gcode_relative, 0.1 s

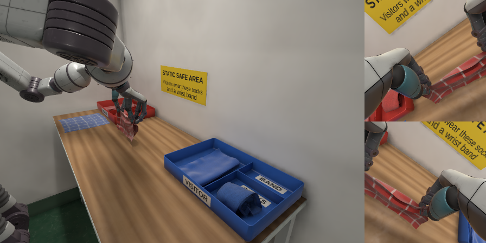R 614 -110 139, -10 0 -100, 99 5 -10, 0, tips 22 48 154, 32 63 155, 6 59 154. L 616 84 141, -9 1 -100, -99 5 9, 0, tips 20 -47 154, 30 -62 155, 5 -60 154. Base. Camera 262 -967 477, 56 75 -36, 80 -59 1

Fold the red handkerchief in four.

T1 G91 G1 X-1.8 Y-0.1 Z5.8 A-0.1 B2.1 C0.0 S0.0
T2 G91 G1 X-1.5 Y0.1 Z5.2 A-0.1 B2.0 C0.0 S0.0
